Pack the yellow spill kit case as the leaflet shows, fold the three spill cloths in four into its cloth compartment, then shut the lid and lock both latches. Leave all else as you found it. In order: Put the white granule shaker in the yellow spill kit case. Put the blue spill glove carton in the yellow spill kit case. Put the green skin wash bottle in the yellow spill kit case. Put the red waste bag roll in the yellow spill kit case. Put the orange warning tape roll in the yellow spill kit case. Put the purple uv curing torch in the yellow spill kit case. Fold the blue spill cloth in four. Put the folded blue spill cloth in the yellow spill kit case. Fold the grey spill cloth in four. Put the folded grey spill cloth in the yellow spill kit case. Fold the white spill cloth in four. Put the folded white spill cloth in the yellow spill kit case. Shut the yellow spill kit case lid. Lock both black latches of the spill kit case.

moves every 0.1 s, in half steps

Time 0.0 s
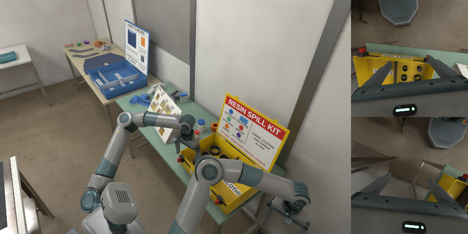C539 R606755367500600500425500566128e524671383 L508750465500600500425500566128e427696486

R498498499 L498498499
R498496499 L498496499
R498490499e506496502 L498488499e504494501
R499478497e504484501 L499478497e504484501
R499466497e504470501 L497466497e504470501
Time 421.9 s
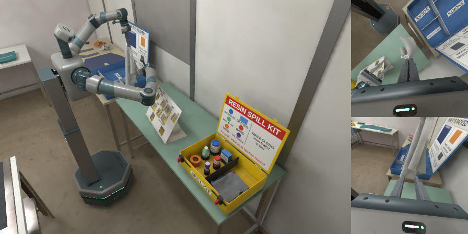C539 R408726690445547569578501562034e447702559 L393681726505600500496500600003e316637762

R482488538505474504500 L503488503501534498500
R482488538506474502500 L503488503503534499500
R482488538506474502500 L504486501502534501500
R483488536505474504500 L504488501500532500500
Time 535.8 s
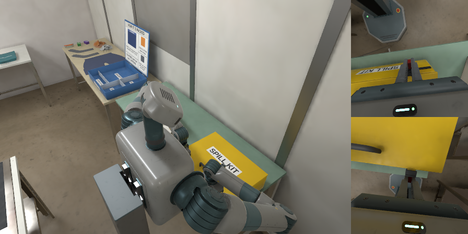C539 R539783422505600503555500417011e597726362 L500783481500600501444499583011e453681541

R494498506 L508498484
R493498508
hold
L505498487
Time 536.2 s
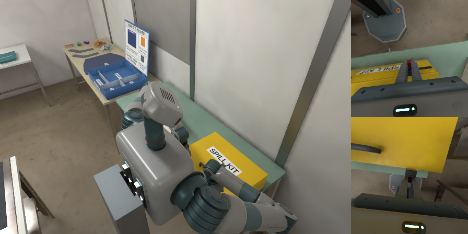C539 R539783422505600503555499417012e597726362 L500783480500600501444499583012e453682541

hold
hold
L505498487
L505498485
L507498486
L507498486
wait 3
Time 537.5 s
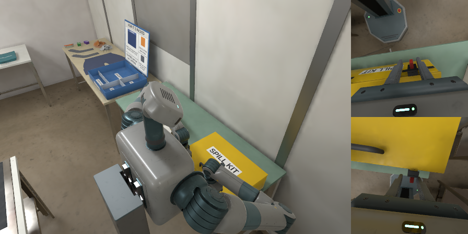C539 R538783423505600503555500417049e597726363 L501783479500600500445500583049e455682540

hold
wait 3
R501500496 L501498498
hold
hold
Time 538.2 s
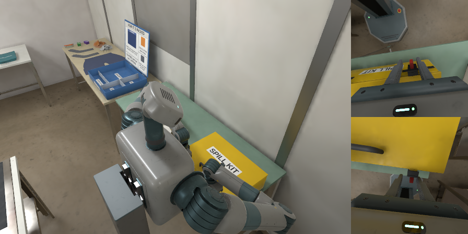C539 R539783423505600503555500417049e597726363 L501783479500600500445500583049e455682540

hold
hold
R499492497e511486506 L499492497
R499484496e517474512 L498484499
R500470494e527458520 L497470501
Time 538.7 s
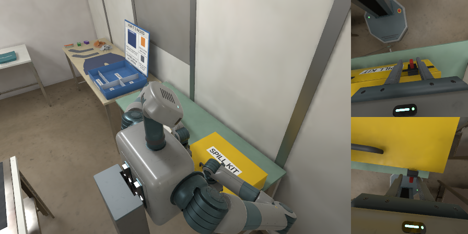C539 R539783423505600503555500417049e598725364 L501782479500600500445500583049e455682540

R501456492e528454522 L495456502
R501442490e533442526 L494442504
R504432489499498502532e538432526 L491434507500498500532
R511426481499498504500e538430513 L481428523497498497500
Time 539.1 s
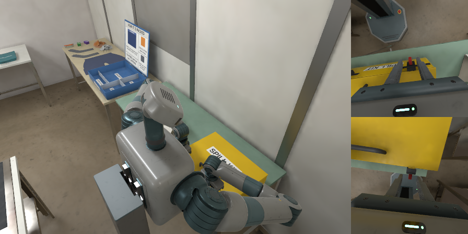C539 R539774422505600504555500417056e602716368 L501774480500600500445500583049e452676542

R520426473496498505500e542432495 L471426541492498493500
R527426465495500507500e548416483 L458424560486500491500
R531426460495500507500e552410473 L450426572483500488500
R534428457495500507500e550414460 L446428577481500487500
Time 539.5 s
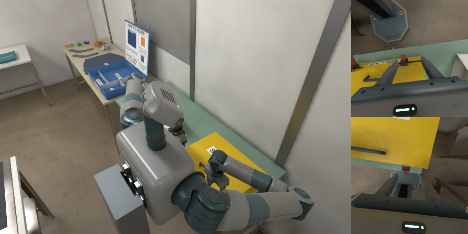C539 R543762417501600502556501417081e610703367 L495762488504600494444508583081e429666541

R535430455493498508510 L447428579481500487510
R535428453492498510500 L446426577483500488500
R535428453492498510500 L445426572485500488500
R531430454492500510500 L444430563486500491500
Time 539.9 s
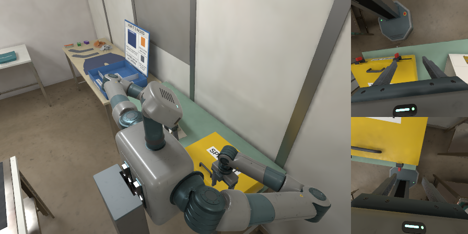C539 R549751410496600498557501418091e617692358 L486751502512598483445521581091e398662531

R523438457492500510500 L448436554490500492500
R516452465 L459450539493500495500
R510466476496500505500 L472466526
L485480512498502499500
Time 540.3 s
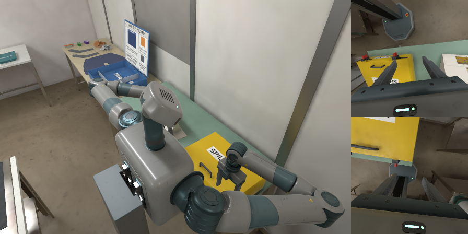C539 R552742405492600495557501418091e620685351 L478742509516596478446527580091e384663522

R503492492
L498496499
R499498496
hold
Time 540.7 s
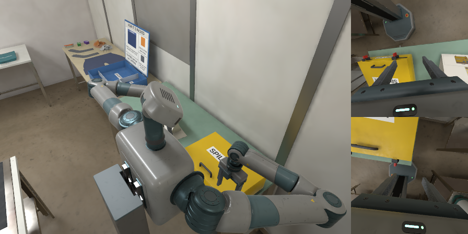C539 R553741404491599495557500417091e620685351 L478741510516596478447527580091e383663521

hold
hold
hold
hold
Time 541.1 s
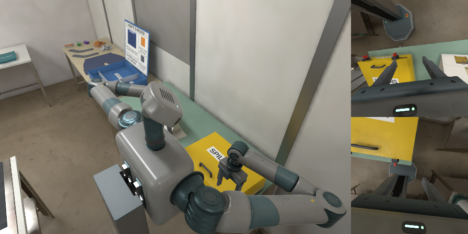C539 R552741404491599495557500418091e620685351 L478741510516596478447527580091e383663521

hold
hold
hold
hold
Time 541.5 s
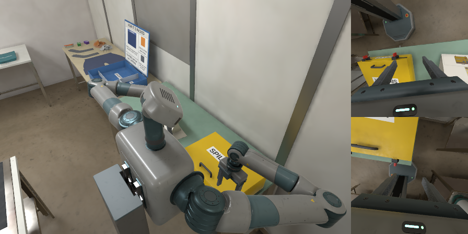C539 R553741404491599495557500418091e620685351 L478741510516596478447527580091e383663521

done
